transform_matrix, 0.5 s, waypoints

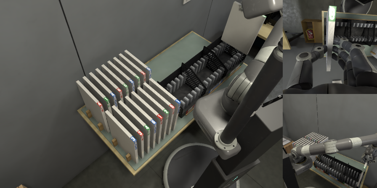R 559 -469 427, -2 8 -100, -30 95 8, 10, tips 0 -18 175, 30 16 178, 0 15 178, -30 15 178. Base. Camera -269 612 1261, 53 -23 -82, -42 -91 -2
matrix: -0.953 -0.301 -0.023 0.559 -0.302 0.950 0.080 -0.469 -0.002 0.083 -0.997 0.427; gripper: 0.010; thumb: 0.000 -0.018 0.175; index: 0.030 0.016 0.178; middle: 0.000 0.015 0.178; ring: -0.030 0.015 0.178
base: 0.000 0.000 0.000

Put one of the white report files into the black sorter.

matrix: -0.953 -0.302 -0.023 0.569 -0.303 0.950 0.079 -0.467 -0.002 0.082 -0.997 0.407; gripper: 0.000; thumb: 0.000 0.001 0.166; index: 0.030 0.006 0.174; middle: 0.000 0.004 0.174; ring: -0.030 0.004 0.174
